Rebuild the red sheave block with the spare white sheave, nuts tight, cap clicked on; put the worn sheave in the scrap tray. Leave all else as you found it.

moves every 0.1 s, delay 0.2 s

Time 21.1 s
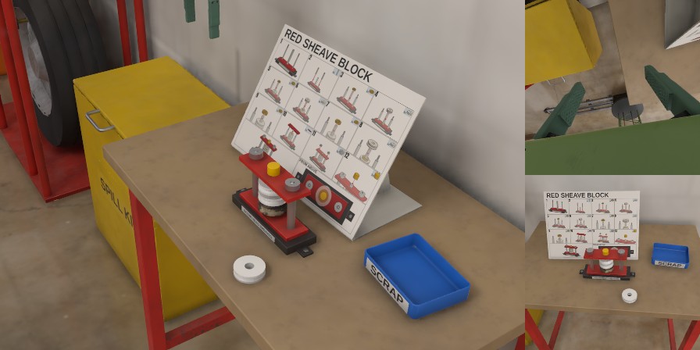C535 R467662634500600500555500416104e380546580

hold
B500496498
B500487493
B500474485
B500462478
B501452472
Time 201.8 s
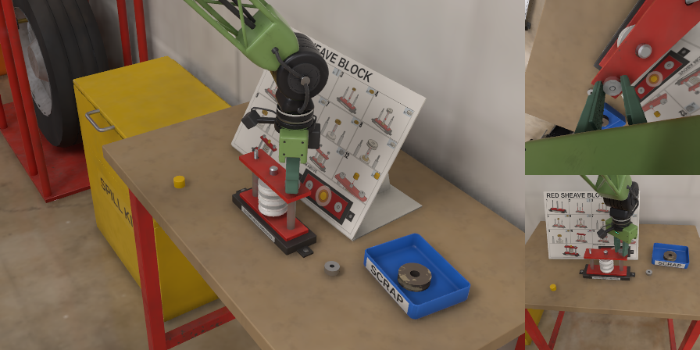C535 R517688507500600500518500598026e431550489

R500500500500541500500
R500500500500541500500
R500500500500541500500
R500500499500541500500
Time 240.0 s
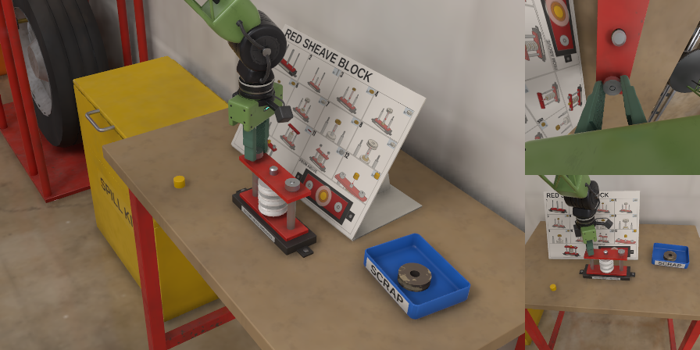C535 R500688533500600500425500434027e422545505

R500500500500541500500
R500500500500541500500
R500500500500541500500
R500500500500541500500
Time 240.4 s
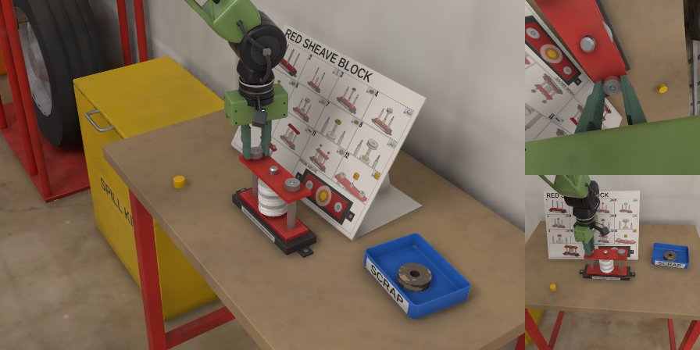C535 R500688533500600500402500481027e422545505

R500500500500541500500
R500500500500541500500
R500500500500541500500
R500500500500541500500
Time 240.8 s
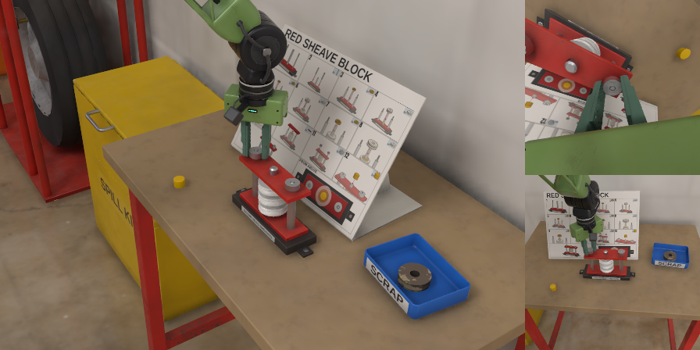C535 R500688533500600500409500541027e422545505

R500500500500540500500
R500499500500528500500
R500499500500512500500
hold
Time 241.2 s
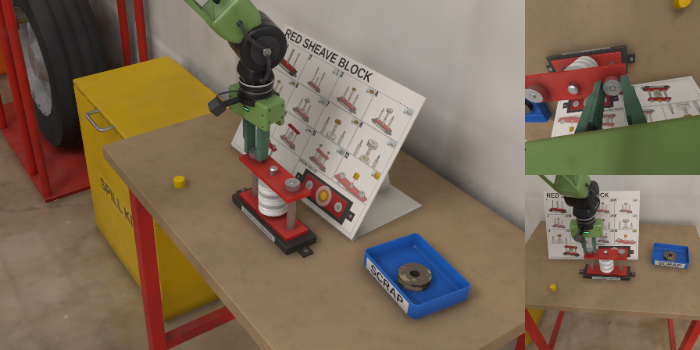C535 R500688533500600500442500582027e422545505

hold
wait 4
R500499500500483500510
R500499500500466500508
R499499500500459500500
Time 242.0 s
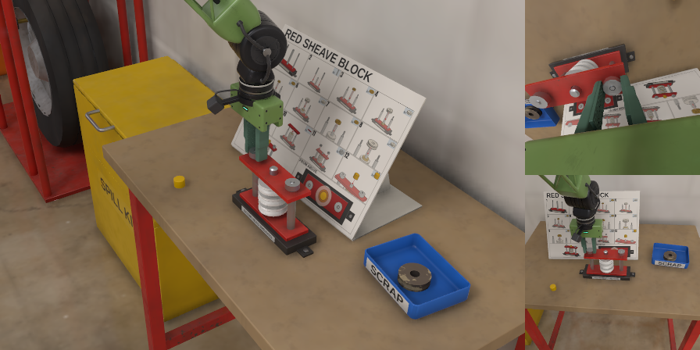C535 R500688533500600500442500581027e422545505

R499500500500459500500
R500500500500459500500
R501500500500458500500
R500500500501458500500
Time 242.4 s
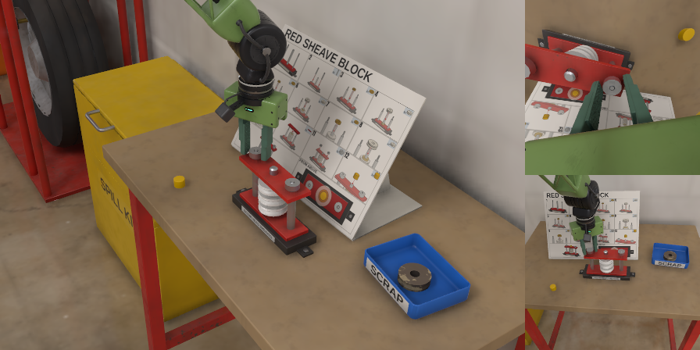C535 R500688533500600500404500527035e422544505

R500500500501459500500
R500500500500459500500
R500500500500458500500
R500500500500458500500
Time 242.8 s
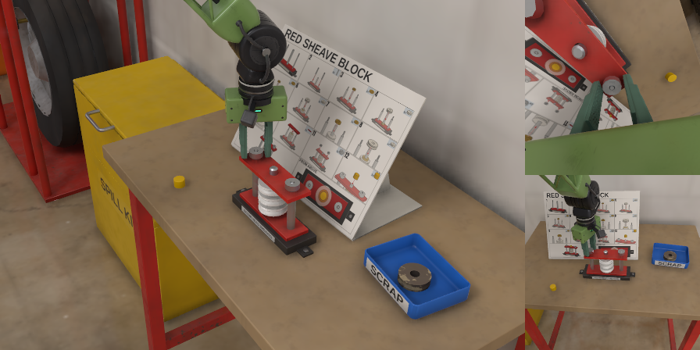C535 R500688533500600501403500474035e422544505

R500500499500459500500
R500500500500459500500
R500500500500458500500
R500500500500458500500
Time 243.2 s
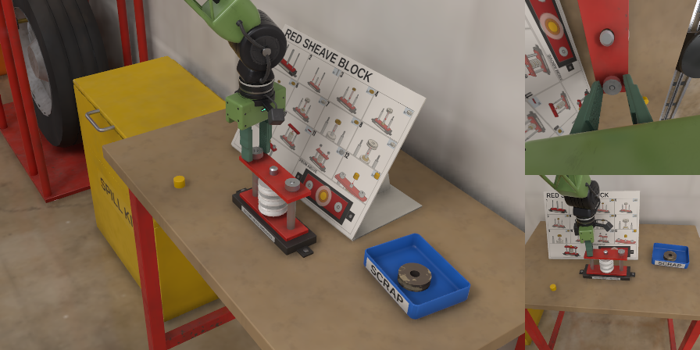C535 R500688533500600500437500423035e422544505

R500500500500459500500
R500500500500459500500
R500500500500459500500
R500500500500458500500
